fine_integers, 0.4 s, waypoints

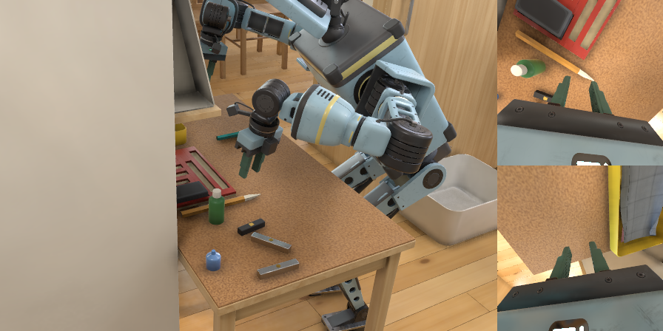R 517 -181 129, 21 -2 -98, 95 24 20, 35. L 500 357 97, 15 -16 -98, -84 -54 -4, 37. Base. Camera 845 1503 796, -25 -83 -50, -96 26 4
51710,-18086,12894,18248,23224,1675,3452,49971,35654,9723,26733,-14723,3211,3664,0,0,0

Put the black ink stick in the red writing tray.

51707,-18076,12898,18246,23223,1672,3452,48482,39073,9900,23126,-19030,2160,3663,1,19,1
